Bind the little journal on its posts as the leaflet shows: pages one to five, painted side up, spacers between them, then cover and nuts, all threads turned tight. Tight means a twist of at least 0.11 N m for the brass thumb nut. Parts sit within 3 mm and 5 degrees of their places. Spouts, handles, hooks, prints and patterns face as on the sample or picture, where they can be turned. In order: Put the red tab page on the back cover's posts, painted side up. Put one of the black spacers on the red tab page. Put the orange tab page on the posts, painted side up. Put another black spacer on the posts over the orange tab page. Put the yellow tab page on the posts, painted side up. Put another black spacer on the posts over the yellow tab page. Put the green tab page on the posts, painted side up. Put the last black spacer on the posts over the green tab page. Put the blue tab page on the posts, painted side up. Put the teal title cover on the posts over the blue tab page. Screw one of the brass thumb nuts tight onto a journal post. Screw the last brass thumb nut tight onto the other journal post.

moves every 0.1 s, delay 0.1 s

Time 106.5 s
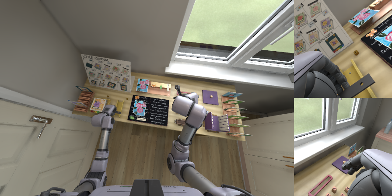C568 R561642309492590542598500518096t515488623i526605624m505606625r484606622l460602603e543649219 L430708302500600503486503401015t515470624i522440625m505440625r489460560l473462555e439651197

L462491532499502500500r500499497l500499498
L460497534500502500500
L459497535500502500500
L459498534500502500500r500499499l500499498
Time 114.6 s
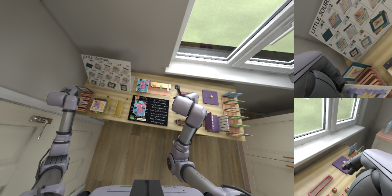C568 R561642309492590542598500518096t515488623i526605624m505606625r484606622l460602603e543649219 L369668318461592492499491400000t515460624i521448625m505448624r488459557l473461553e396634219

L506506498497479482500
L505507497497479482500
L505507496496480482500
L505508496496480482500
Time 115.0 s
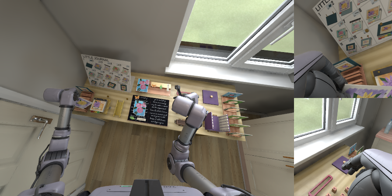C568 R561642309492590542598500518096t515488623i526605624m505606625r484606622l460602603e543649219 L373671316492597479527482405000t515460624i521448625m505448624r488458556l472461551e396633224

L504508496496479482500
L503509496497479482500
L503509495497480483500
L503510495497479482500
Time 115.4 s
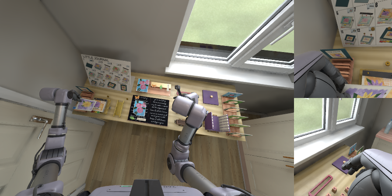C568 R561642309492590542598500518096t515488623i526605624m505606625r484606622l460602603e543649219 L376675314526594476547467419000t515460624i521448625m505448624r488458556l472461551e393630226

L503510495497479482500
L502511495496480483500
L502512494496480482500
L502512495497480482500
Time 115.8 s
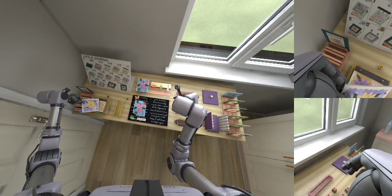C568 R561642309492590542598500518096t515488623i526605624m505606625r484606622l460602603e543649219 L378679312556582485559448438000t515460624i521448625m505448624r488458556l472461551e390627225

L502512494497479483500
L502513494497479483500
L502513494497480483500
L501514494497480482500
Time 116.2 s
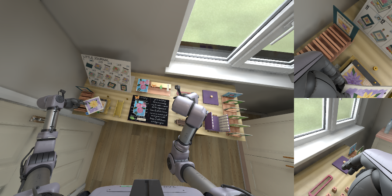C568 R561642309492590542598500518096t515488623i526605624m505606625r484606622l460602603e543649219 L380684311578563503558430460000t515460624i521448625m505448624r488458556l472461551e387625221

L501514494497480482500
L502515493496479482500
L502514493496480483500
L501515494497480483500
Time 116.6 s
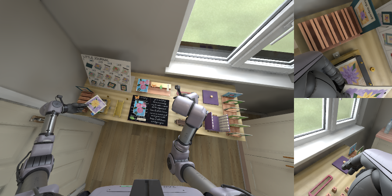C568 R561642309492590542598500518096t515488623i526605624m505606625r484606622l460602603e543649219 L382689309588540526546413480000t515460624i521448625m505448624r488458556l472461551e385625218

L501515494497479483500
L502516494496479482500
L501516494496480482500
L497519496497481484500
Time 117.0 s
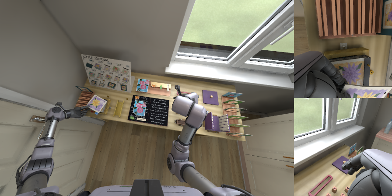C568 R561642309492590542598500518096t515488623i526605624m505606625r484606622l460602603e543649219 L382695307583519552525403496000t515460624i521448625m505448624r488458556l472461551e386626215

L492522497497483486500
L493516499498489491500
hold
hold
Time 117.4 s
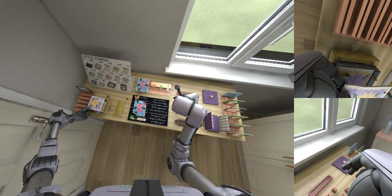C568 R561642309492590542598500518096t515488623i526605624m505606625r484606622l460602603e543649219 L379702307571505570504400504000t515460624i521448625m505448624r488458556l472461551e389628218

hold
L500500501496500500500
L500500501491500499500
L501499502489499498500m500507497r500499499l500499499
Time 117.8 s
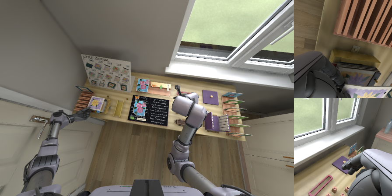C568 R561642309492590542598500518096t515488623i526605624m505606625r484606622l460602603e543649219 L379703307571507571504400506000t515460624i521448625m505448624r488458556l472461551e389628218

L501499501489499498500
L502500501490499499500
L501500502490499499500
L501501501
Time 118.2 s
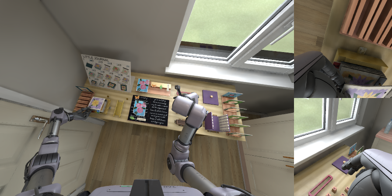C568 R561642309492590542598500518096t515488623i526605624m505606625r484606622l460602603e543649219 L380703307570516570501402522000t515460624i521448625m505447625r488457555l472460550e389628220

L500502501498500500500
L500504500
L501503500
L501503500
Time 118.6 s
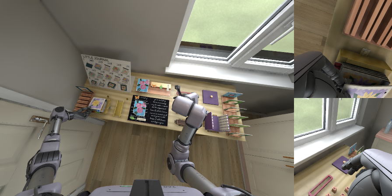C568 R561642309492590542598500518096t515488623i526605624m505606625r484606622l460602603e543649219 L380704308570520569500404528000t515460624i521448625m505447625r488457555l472460550e390629222

hold
L499502500
L499502499500501500500
L499502500500502500500
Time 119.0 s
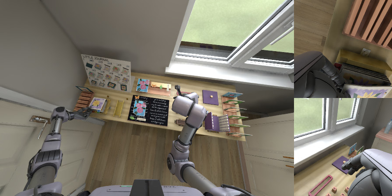C568 R561642309492590542598500518096t515488623i526605624m505606625r484606622l460602603e543649219 L380705308570520569500404528000t515460624i521448625m505447625r488457555l472460550e391629223

L498501502500502500500
L500501502499500500500
L502500501499498500500
L502500499
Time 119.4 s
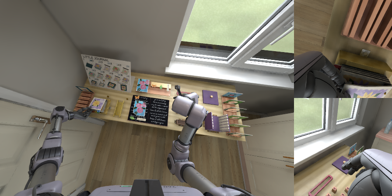C568 R561642310492590542598500518096t515488623i526605624m505606625r484606622l460602603e543649219 L379705308571520568501404528000t515460624i521448625m505447625r488457555l472460550e392629226

L501500499500499500500
hold
hold
L499500500
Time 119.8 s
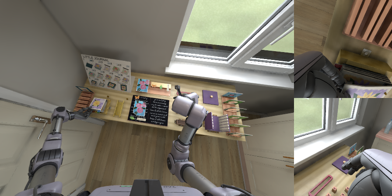C568 R561642309492590542598500518096t515488623i526605624m505606625r484606622l460602603e543649219 L380706308570520569500404528000t515460624i521448625m505447625r488457555l472460550e391629224

hold
hold
hold
Lt502490497i499507498m500504499
Lt499500500i500501500m500501500
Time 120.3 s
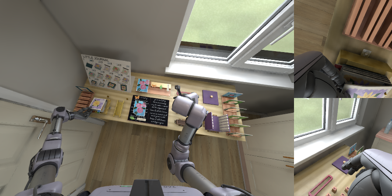C568 R561642309492590542598500518096t515488623i526605624m505606625r484606622l460602603e543649219 L380706308570520569500404528000t515460624i521448625m505447625r488457555l472460550e391629224

Lt500501500i500499500m500499500
hold
Lt500500499i500499499m500498499
Li500499500
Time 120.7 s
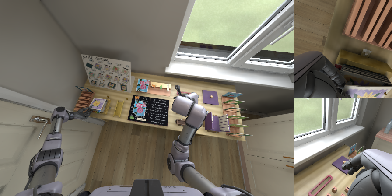C568 R561642309492590542598500518096t515488623i526605624m505606625r484606622l460602603e543649219 L380705308570520569500404528001t515462624i521446626m505446625r488457555l472460550e391629224

Lt500501500i500498500m500498500
Lt500501500
hold
L500499500i500498499m500499500r500502504l500502504
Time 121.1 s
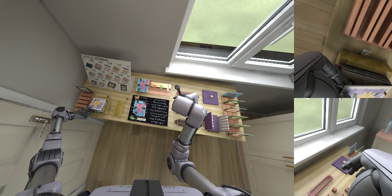C568 R561642309492590542598500518096t515488623i526605624m505606625r484606622l460602603e543649219 L380706308570520569500404528003t515463624i521445626m505444625r488457555l472460550e391629224

L500499497i500498500r500503506l500501505
L499501492t500500501r500503507l500501506
L498505489r500501506l500501505
L498508490m500499501r500500505l500501504
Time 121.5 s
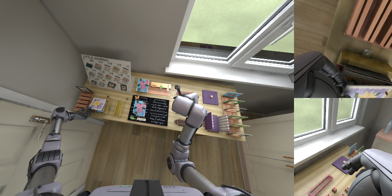C568 R561642309492590542598500518096t515488623i526605624m505606625r484606622l460602603e543649219 L380706306570521569500404528005t515463624i521443625m505443625r489460561l473461555e391629222

L498509491t501500500
L498508489
L496503484
L495496479500501501500
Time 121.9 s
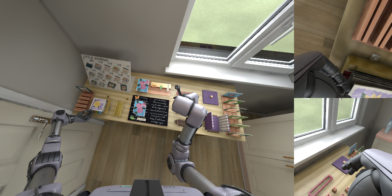C568 R561642310492590542598500518096t515488623i526605624m505606625r484606622l460602603e543649219 L379709302570520569500404528006t515463624i521442626m505442626r489460566l473462559e391629221

L495488481501506504500t500503500i500497500m500497500
L495481491502515510500t500504500i500496500m500496500
L495476501503521515500t500504500
L496475505504523517500
